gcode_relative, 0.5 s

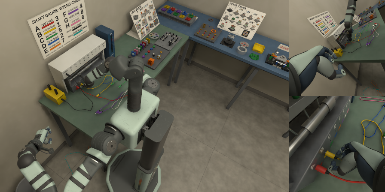R 652 -182 889, 64 33 -69, -2 -89 -45, 14, tips 15 21 90, 14 58 91, 5 36 62, -8 34 55. L 392 302 1100, 5 -41 -91, -67 67 -33, 14, tips 14 -21 90, 14 -58 92, 5 -37 62, -8 -34 56. Base. Camera -226 475 2106, 27 -56 -79, -85 -53 8

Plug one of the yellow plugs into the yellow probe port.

T1 G91 G1 X-2.2 Y-0.1 Z-0.4 A0.1 B-0.2 C0.3 S14.0
T2 G91 G1 X0.0 Y0.0 Z0.0 A0.0 B0.0 C0.0 S13.3
